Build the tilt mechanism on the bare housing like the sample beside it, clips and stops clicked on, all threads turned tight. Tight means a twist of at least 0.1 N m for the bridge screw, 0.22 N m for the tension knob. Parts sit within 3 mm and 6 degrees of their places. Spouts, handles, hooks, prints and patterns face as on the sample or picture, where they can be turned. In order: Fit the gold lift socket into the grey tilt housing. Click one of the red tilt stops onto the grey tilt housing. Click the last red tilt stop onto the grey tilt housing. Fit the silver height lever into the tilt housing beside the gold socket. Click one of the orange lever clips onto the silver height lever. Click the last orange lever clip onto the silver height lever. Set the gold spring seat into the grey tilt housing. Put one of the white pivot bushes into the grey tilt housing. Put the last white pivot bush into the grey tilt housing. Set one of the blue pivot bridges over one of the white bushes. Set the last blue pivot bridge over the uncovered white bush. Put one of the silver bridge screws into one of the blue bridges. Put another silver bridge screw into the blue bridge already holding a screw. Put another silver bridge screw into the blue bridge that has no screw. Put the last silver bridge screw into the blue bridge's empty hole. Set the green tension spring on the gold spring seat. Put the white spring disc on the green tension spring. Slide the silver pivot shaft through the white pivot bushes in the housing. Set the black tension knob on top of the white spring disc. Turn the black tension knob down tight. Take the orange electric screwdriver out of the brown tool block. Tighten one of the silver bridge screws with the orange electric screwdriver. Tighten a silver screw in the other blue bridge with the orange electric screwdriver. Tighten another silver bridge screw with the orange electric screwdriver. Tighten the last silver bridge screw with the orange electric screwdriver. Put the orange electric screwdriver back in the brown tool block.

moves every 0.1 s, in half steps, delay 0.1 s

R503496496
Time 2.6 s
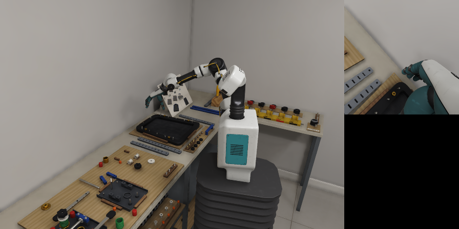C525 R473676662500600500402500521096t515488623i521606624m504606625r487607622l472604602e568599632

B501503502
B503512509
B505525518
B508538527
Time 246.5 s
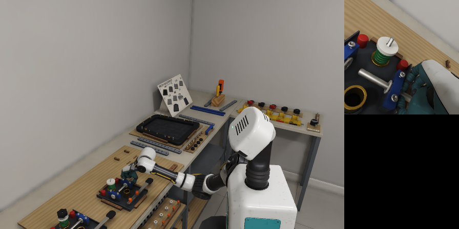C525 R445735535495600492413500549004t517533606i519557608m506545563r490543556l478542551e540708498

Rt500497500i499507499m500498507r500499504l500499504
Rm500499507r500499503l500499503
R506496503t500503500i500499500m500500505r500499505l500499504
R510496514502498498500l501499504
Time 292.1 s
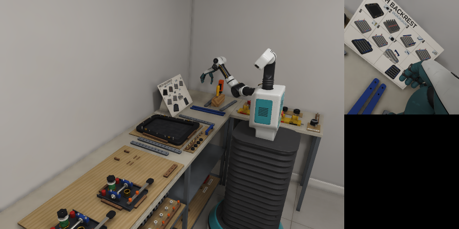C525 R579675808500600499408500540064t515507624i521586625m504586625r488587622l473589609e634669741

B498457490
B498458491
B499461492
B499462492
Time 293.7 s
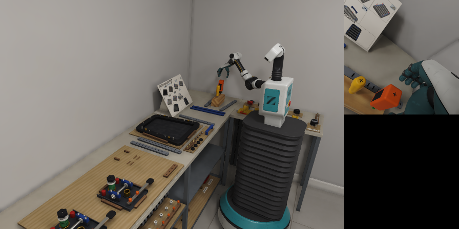C525 R622675857500600499412500547064t515507624i521586625m504586625r488587622l473589609e671669785

B500494499
B499496499
hold
hold
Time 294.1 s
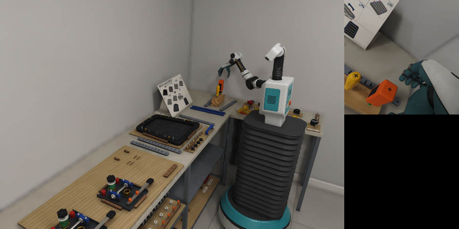C525 R624676859500600499412500548064t515507624i521586625m504586625r488587622l473589609e673669788

hold
hold
R489504494
R479512492500498500500
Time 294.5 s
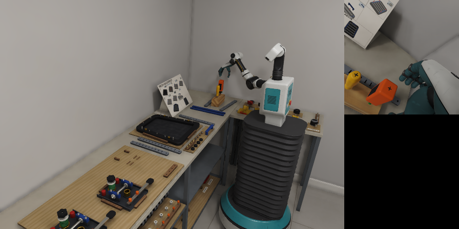C525 R625675859500600499412500548064t515507624i521586625m504586625r488587622l473589609e673669788

R467532490500496500500
R465550489502494498500
R475568491
R489574494
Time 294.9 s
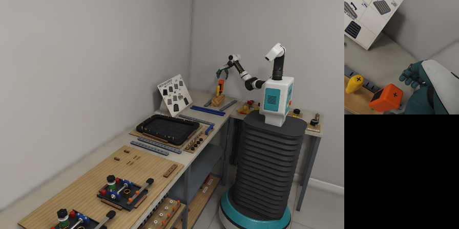C525 R619682858500600500411500546064t515507624i521586625m504586625r488587622l473589609e671672786

R501576496
R505574497
R503560496
R501542496
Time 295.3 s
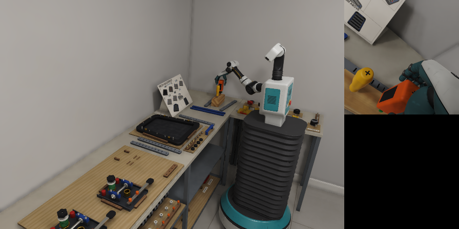C525 R618697858501600500411500545064t515507624i521586625m504586625r488587622l473589609e674680784

R499518496
hold
R501496496
hold
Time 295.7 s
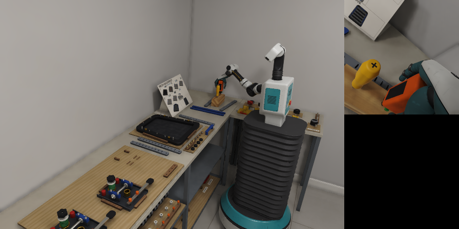C525 R618703858500600500411500545064t515507624i521586625m504586625r488587622l473589609e675683783

hold
Rt500506500i500495500m500495500r500495500l500494500
hold
Rt500506500i500495500m500495500r500495500l500494500
Rt500505500i500495500m500495500r500495500l500494500
Ri500495500m500495500r500495500l500494500
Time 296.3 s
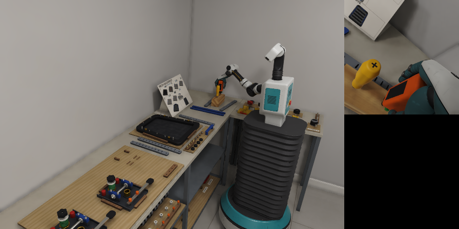C525 R618703858500600500411500545054t515513624i521581625m504582625r488582622l473582609e675683783

Rt500504500i500495500m500495500r500495500l500494500
Rt500504500i500495500m500495500r500495500l500494500
Rt500504500i500495500m500495500r500494500l500494500
Rt500504500i500495500m500495500r500494500l500495500
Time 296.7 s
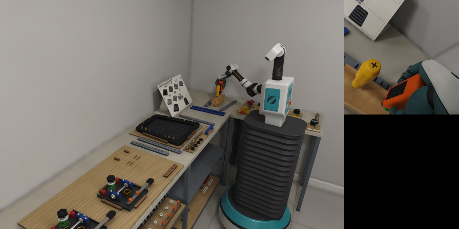C525 R618703858500600500411500545043t515517624i521575625m504575625r488576622l473575609e675683783

Rt500499500i500498500m500495500r500494500l500495500
Rt500507499i500497499m500499499r500498499l500499500
Rt502522495i500490497m500496498r500497499
Rt503536489i500483495m500493497r500495499
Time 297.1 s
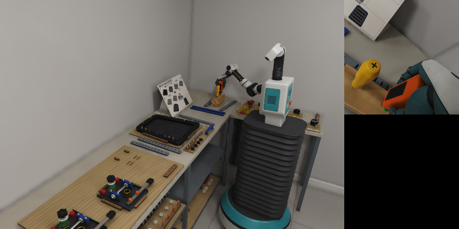C525 R618703858500600500411500545040t515518624i521572625m504572625r487571622l473569609e675683783

Rt503537487i500481495m501491497
R500488498t503536487i499479494m501489497r501494499l500499500
R500476498
R501456496t502536487
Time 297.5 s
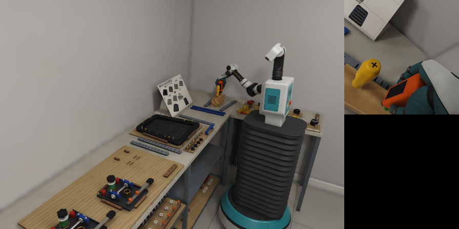C525 R618703858500600500411500545036t516521624i521573625m504572625r487571622l473570609e675683783

R501434496r500494498
R501420496
R501412496
R501410496
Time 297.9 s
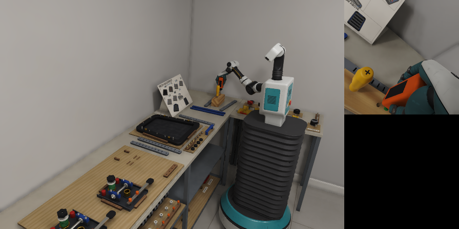C525 R618693858500600500411500545036t517521624i520572625m504572625r487570622l473569609e673678784

R501404496
R499394496
R499380494
R491382484500504500500t500536487r501495499
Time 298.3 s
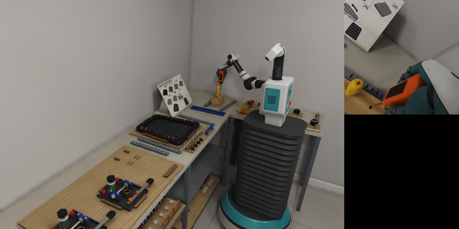C525 R618676858500600500411500545036t517521624i520572625m504572625r487570622l473569609e668668786

R477392471500508500500
R461418458500518500500
R451444450500530500500
R442468440500540500500
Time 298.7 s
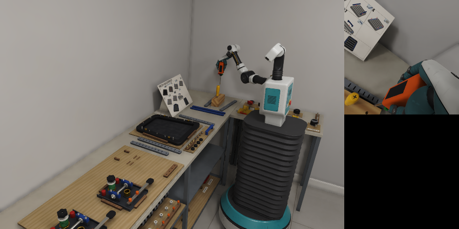C525 R614656854500600500413500550036t516521624i520572625m504572625r487571622l473569609e659655785

R436484433500542500500
R428490427502542500500
R428492427500542500500
R428490427500542500500
